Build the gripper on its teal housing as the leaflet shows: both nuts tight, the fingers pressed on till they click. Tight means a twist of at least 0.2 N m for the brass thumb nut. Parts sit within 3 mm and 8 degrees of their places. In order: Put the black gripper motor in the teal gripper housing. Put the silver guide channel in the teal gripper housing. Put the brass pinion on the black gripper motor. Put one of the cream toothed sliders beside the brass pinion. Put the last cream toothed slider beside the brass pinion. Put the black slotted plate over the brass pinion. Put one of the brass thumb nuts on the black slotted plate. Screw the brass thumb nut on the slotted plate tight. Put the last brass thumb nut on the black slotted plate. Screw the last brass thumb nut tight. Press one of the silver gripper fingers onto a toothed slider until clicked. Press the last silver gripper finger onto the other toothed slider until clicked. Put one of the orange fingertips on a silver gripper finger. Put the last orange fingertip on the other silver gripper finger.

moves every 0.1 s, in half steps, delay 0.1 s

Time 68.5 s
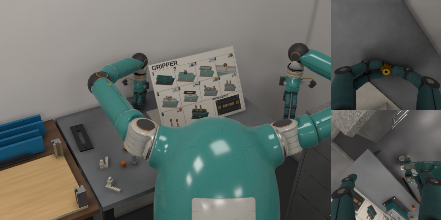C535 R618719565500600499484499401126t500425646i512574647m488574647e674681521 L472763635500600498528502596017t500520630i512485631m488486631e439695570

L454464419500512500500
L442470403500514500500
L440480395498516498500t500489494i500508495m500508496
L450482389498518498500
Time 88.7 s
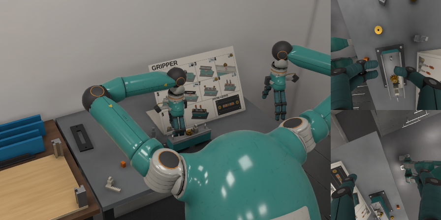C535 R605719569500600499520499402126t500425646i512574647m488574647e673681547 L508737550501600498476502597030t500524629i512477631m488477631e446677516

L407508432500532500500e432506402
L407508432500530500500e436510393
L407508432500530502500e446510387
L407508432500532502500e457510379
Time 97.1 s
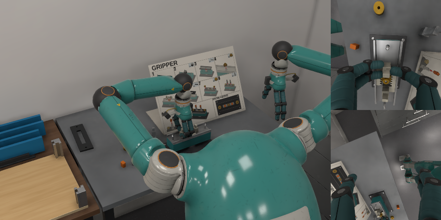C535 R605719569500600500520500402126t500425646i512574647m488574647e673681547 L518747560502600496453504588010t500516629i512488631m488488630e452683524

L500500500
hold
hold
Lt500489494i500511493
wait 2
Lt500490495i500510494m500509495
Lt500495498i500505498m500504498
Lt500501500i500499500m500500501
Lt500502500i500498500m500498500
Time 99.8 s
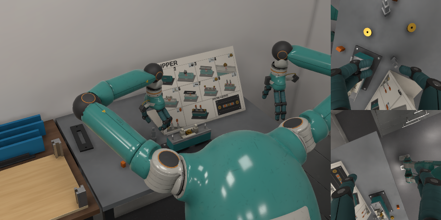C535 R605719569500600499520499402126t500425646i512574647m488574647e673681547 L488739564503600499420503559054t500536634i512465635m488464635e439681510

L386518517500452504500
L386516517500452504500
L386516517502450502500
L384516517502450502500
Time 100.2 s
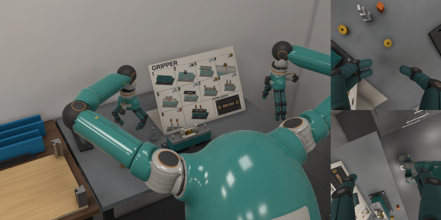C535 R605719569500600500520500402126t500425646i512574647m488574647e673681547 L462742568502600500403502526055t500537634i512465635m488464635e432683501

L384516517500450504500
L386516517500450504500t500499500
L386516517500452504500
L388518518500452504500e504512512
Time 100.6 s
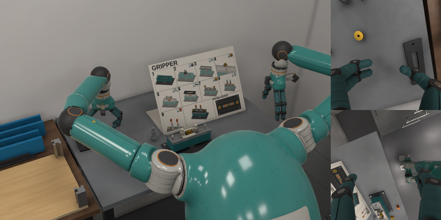C535 R605719569500600500520500402126t500425646i512574647m488574647e673681547 L437746572500600500401500488055t500537634i512465635m488464635e429686498

L392522518500454504500e510510520
L412528516502466502500
L438532511502482502500
L466526505500494502500
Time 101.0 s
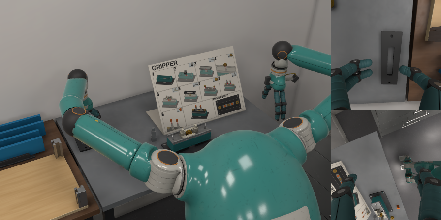C535 R605719569500600500520500402126t500425646i512574647m488574647e673680547 L415751575499600500409499459055t500536634i512465635m488464635e431689502

L488514504500498502500
L500508502
hold
L500500500
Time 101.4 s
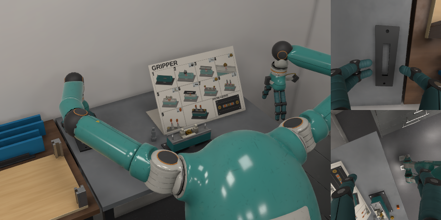C535 R605719569500600500520499402126t500425646i512574647m488574647e673680547 L413754576499600500409498458055t500536634i512465635m488464635e432692504

hold
hold
L500514502
L500530504
L500540502500500498500
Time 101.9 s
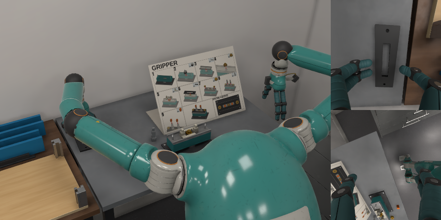C535 R605719569500600500520500402126t500425646i512574647m488574647e673680547 L412756576498600500409498458055t500536634i512465635m488464635e431692504

L500542500
L500530500
L500516500
L500506500
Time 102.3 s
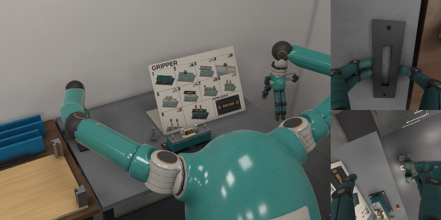C535 R605719569500600500520500402126t500425646i512574647m488574647e673680547 L412764576499600500409499458055t500536634i512465635m488464635e431696505

hold
Li500500501
Lm500500501
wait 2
Li500505496m500505496
hold
Li500502498m500502498
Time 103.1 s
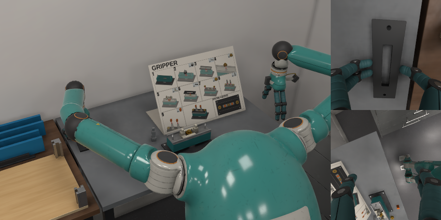C535 R605719569500600500520500402126t500425646i512574647m488574647e673680547 L413764576499600500409500458054t500537634i512466635m488465635e431696505

L500504500t500493498i500502501m500502501
Lt500486496i500507501m500507501
Lt500481493i500512498m500512498
Lt500483494i500513497m500513497
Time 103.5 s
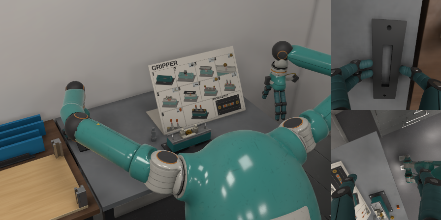C535 R605719569500600500520500402126t500425646i512574647m488574647e673680547 L412764576499600500409499458051t500535633i512467633m488467633e431696505

L498504500i500513495m500514495
hold
L500504500
Li500513496m500513496
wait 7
L506488498500502500500
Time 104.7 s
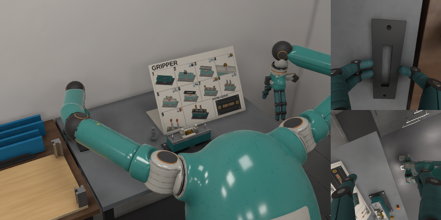C535 R605719569500600500520500402126t500425646i512574647m488574647e673680547 L412764576499600500409499458049t500534632i512467633m488467633e431696505

L518472496500510500500
L548458495500532502500
L578452492500556502500
L600454488500568502500t500484493i500510498m500510498
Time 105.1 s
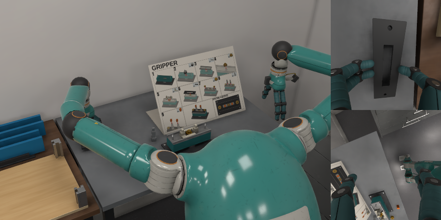C535 R605719569500600499520499402126t500425646i512574647m488574647e673680547 L420758576498600500404498474048t500534633i512469632m488469632e430693502

L606464488500572504500
L610468488500574504500
L610468488500574504500
L610468486500574502500e510476506
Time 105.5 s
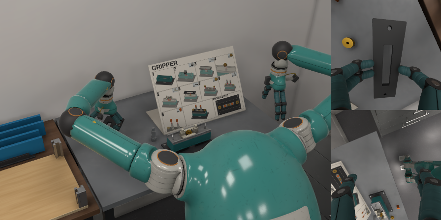C535 R605719569500600499520499402126t500425646i512574647m488574647e673680547 L443750573495600503404494528048t500534633i512469633m488469633e430688499

L610468486500574502500
L610468486500572502500
L610468488502568502500
L608470488502552500500
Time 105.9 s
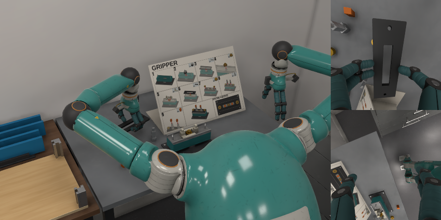C535 R605719569500600500520499402126t500425646i512574647m488574647e673681547 L468742570494600507434491575048t500534633i512469633m488469633e432683502

L608470488500534500500
L610470488500516500500e541472543
L610468488
L610468488
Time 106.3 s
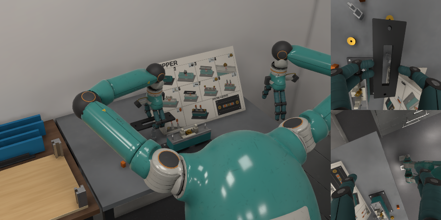C535 R605719569500600500520499402126t500425646i512574647m488574647e673681547 L492736568495599509452490587048t500534633i512469633m488469633e439679510

L610472488
L608480488
L604494488
L578520492
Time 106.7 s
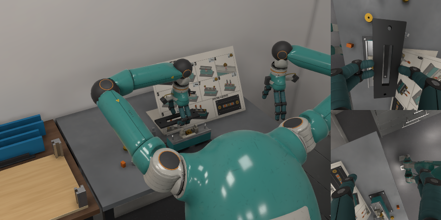C535 R605719569500600499520499402126t500425646i512574647m488574647e673680547 L516731565495600509452490587048t500534633i512469633m488469633e453674521

L546540495e530506523
L518536496e512512512
L506518498e502506504
Le498502500
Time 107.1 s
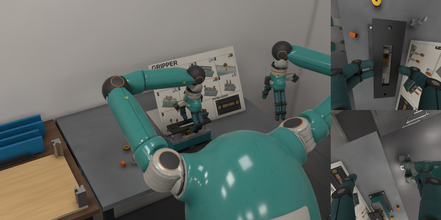C535 R605719569500600499520499402126t500425646i512574647m488574647e673681547 L525737564495600508452490587048t500534633i512469633m488469633e461675527

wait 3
L500500500
hold
hold
L500502500502500500500
L500504498504500500500t500483492i500510498
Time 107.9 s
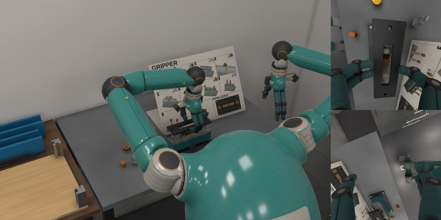C535 R605719569500600500520499402126t500425646i512574647m488574647e673680547 L525738564496600509452490587048t500534633i512469633m488469633e460675527

L500506496506500500500
L500508498
L500510500
L500510500
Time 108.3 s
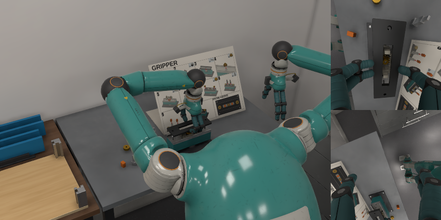C535 R605719569500600500520500402126t500425646i512574647m488574647e673680547 L525739564496599512452488587048t500534633i512469633m488469633e460675526

L500510498
L500510498
L500510500
L500510500
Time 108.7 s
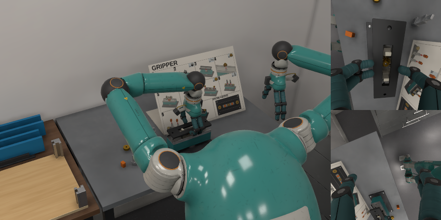C535 R605719569500600500520500402126t500425646i512574647m488574647e673680547 L525741563496599512452488587048t500534633i512469633m488469633e460676527

L500510500
L500508500
L500508500
L500510500
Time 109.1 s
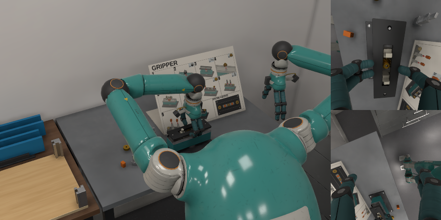C535 R605719569500600500520499402126t500425646i512574647m488574647e673680547 L525744563496599512452488587048t500534633i512469633m488469633e460678527

L500510500
L500510500
L500508500
L500500500
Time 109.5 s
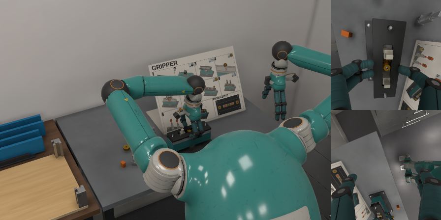C535 R605719569500600500520499402126t500425646i512574647m488574647e673680547 L525746563496599512452488587048t500534633i512469633m488469633e459679528

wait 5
Lt500485493i500509498
Lt500488497i500507501m500508500
Lt500498506i500495509m500496509
Lt500518514i500476515m500476515
Lt500535512i500464512m500464512
